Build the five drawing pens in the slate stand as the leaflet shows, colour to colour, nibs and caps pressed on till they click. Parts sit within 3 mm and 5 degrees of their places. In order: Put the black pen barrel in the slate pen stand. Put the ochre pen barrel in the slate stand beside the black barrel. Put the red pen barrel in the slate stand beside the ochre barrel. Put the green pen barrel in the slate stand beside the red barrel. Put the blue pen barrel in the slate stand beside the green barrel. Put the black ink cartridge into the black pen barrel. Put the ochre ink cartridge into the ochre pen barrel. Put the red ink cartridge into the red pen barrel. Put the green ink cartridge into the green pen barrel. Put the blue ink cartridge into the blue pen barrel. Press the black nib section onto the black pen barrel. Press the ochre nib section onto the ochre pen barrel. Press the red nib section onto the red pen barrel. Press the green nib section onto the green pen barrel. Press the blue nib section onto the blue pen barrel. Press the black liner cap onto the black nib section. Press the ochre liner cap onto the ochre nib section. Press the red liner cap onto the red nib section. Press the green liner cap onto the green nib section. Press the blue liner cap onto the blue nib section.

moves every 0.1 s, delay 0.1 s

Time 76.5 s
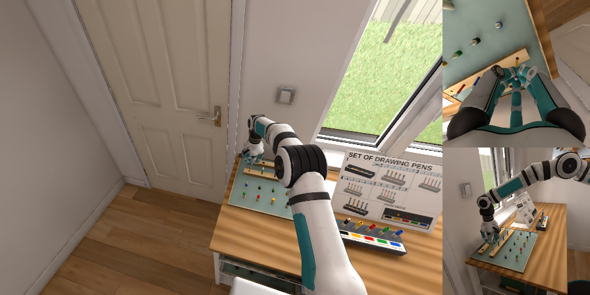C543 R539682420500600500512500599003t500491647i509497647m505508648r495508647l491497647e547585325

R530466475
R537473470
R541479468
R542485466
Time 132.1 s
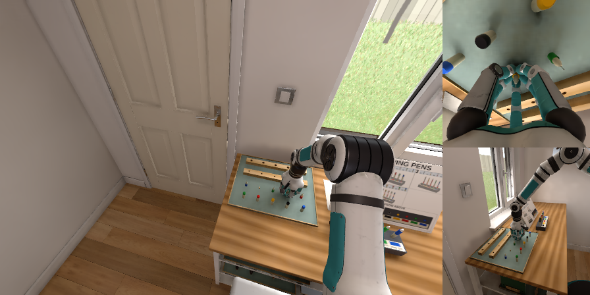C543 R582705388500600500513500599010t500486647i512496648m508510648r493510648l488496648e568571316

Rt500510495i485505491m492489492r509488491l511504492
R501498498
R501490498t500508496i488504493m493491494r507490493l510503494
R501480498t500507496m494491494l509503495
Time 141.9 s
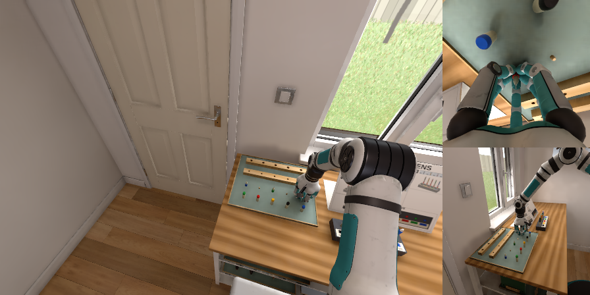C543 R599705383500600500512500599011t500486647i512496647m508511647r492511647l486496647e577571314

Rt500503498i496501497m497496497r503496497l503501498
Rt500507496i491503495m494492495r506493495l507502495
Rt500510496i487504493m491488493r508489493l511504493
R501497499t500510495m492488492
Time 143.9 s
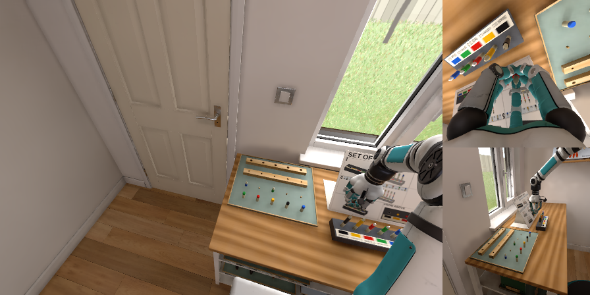C543 R637670351500600500512500599008t500487647i511497647m507509647r493509647l488496647e586549285

R532498471
R527499476
R519500483
R512499489
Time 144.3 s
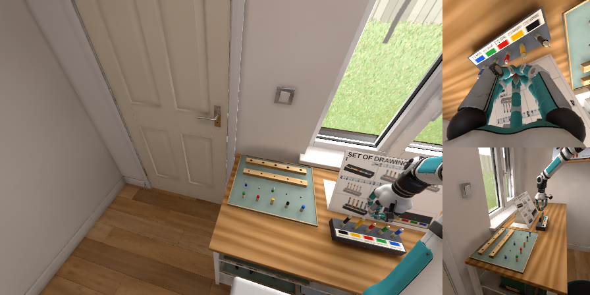C543 R650670340500600500512500599008t500487647i511497647m507509647r493509647l488496647e591550281

R505499494
hold
hold
hold
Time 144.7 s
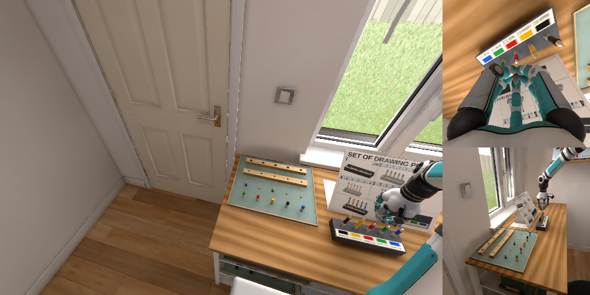C543 R653670338500600500512500599008t500487647i511497647m507509647r493509647l488496647e591550281

R500499499
R500500499
R499508499
R498516500
R499518500
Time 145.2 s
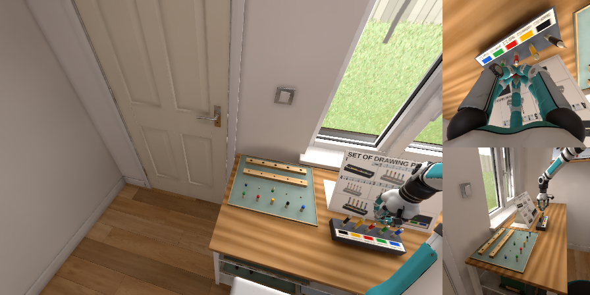C543 R652674338500600500512500599008t500487647i511497647m507509647r493509647l488496647e593551282

R500516499
R500513499
R499509499
R499505499
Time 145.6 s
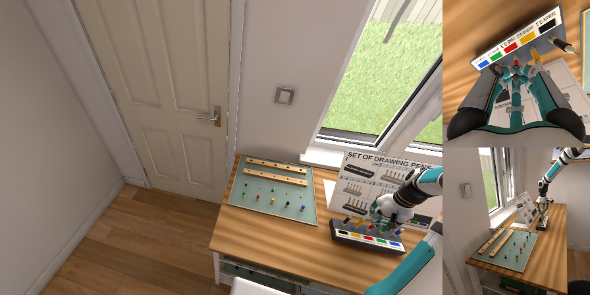C543 R652680338500600500512500599008t500487647i511497647m507509647r493509647l488496647e595553284

hold
hold
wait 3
R499499499t500507496m495491495r505493496l507503496
hold
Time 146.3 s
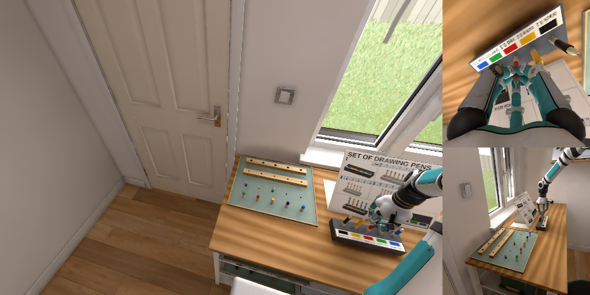C543 R652681338500600500512500599008t500487647i511497647m507509647r493509647l488496647e595553284

hold
R499503500t500508496i490504494m493489493r506490494l509504495
R499506499t500512493i484505490m490485489r510486490l514505491
R499507499t500514491i482506488m488483486r511484487l517506489
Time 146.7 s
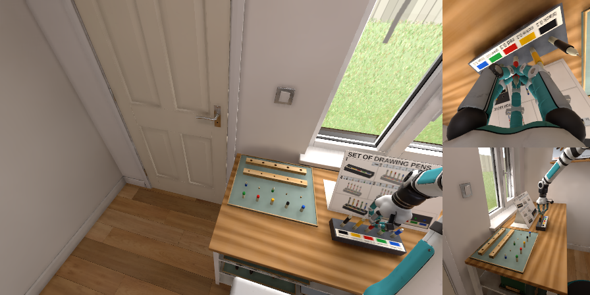C543 R652682338500600500512500599008t500488647i511497647m507509648r493510647l488496647e595554285

R499506499r511484487
R499506499
R499508499r511484488
R499508499
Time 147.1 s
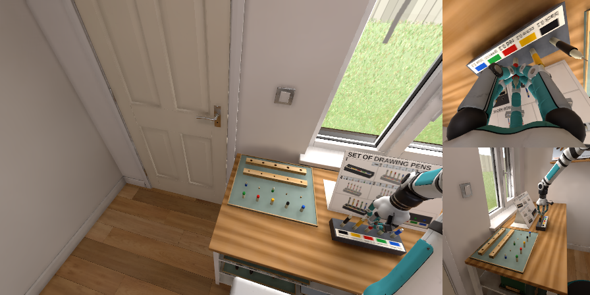C543 R653683339500600500512500599006t500488646i510497646m507508647r493509647l488496646e596555285

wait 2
R499505498t500507497i491503495m494492495r506492495l509504495
R499504498t500500501i499500500m500499500r500499500l501500500
R499503499t500499500i501500500m500501500r500501500l499500500
R499502499
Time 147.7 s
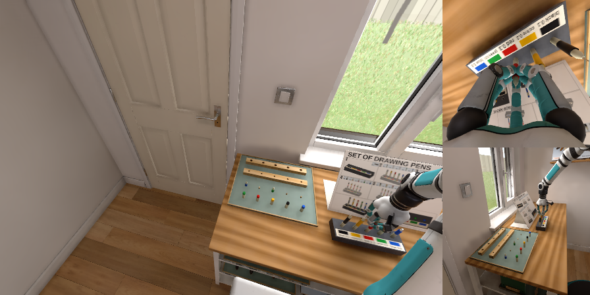C543 R652683339500600500512500599009t500487647i511497647m507510647r493510647l487496647e596555285

R499501499t500500499i500500499m500500499r500500499l499500499
R499498498t500499499i501500499m501500499r499501499
R499490498t500495499i505498499m503504499r497504499l495499499
R499481499t500490500i510496500m506507500r494508500l491497500
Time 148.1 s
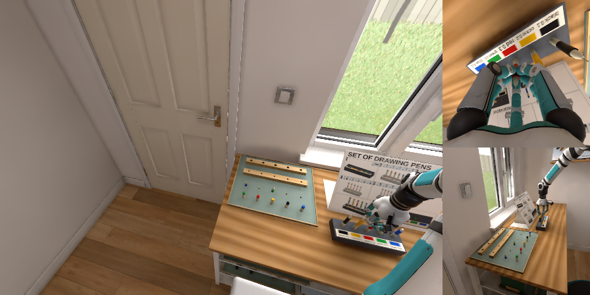C543 R652682338500600500512500599013t500485646i513496646m508511646r492512646l485495646e595554284

R497470501t500493500i509497500m505507500r495506500l493498500
R492464504i505498501l497499501
R477472513m501502500r499501500
R462485523
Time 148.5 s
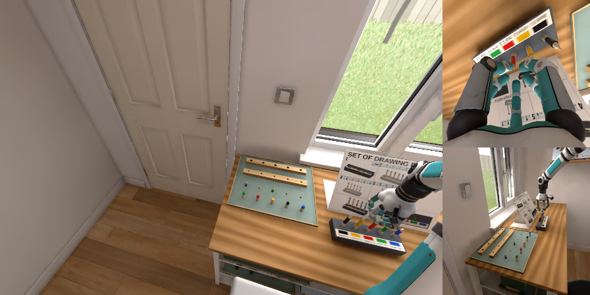C543 R647669341500600500512500599028t500478646i521493647m513518646r487518646l479493646e589549281

R454494529
R453498529
R453500528
R454500529
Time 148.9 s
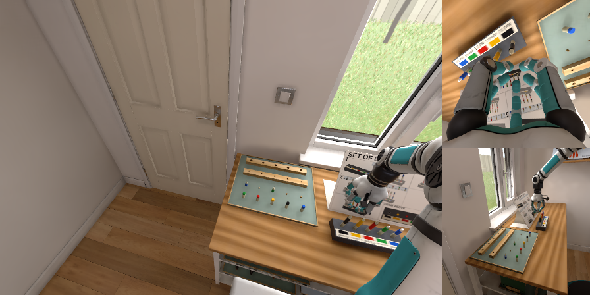C543 R627668354501600500512500599028t500478646i521493647m513518646r487518646l479493647e580547285

R454501529
R454502528
R454503528
R454505528
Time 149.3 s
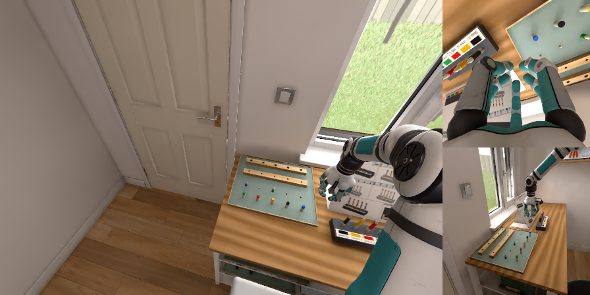C543 R606669367501600500512500599028t500478646i521493647m513518646r487518646l479493647e573548290

R454507528
R454508528
R455510528
R456514527
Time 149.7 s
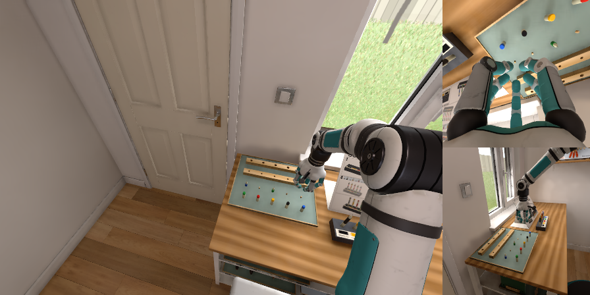C543 R586673379501600500512500599028t500478646i521493647m513518646r487518646l479493647e566552298

R458519526
R461523524
R469527519
R478529513
